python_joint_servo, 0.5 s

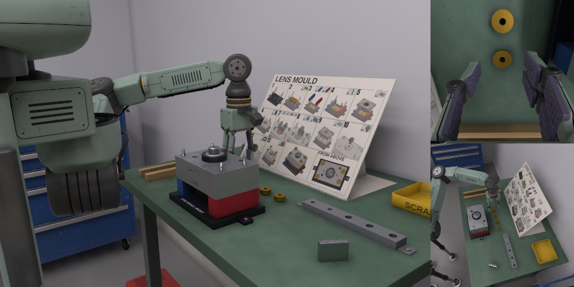R joints -72 104 74 111 71 99 50, 647 101 907, 0 0 -100, -100 5 0, 54. Torso joints 568. Base. Camera 76 -605 1188, 56 79 -24, 81 -58 -4
arm.servo_j([-1.250, 1.820, 1.295, 1.942, 1.235, 1.733, 0.872])
arm.gripper.move(0.054)
torso.move(0.568)
base.move(0.000, 0.000, 0.000)

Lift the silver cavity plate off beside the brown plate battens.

arm.servo_j([-1.276, 1.962, 1.074, 1.912, 1.014, 1.865, 0.805])
arm.gripper.move(0.120)
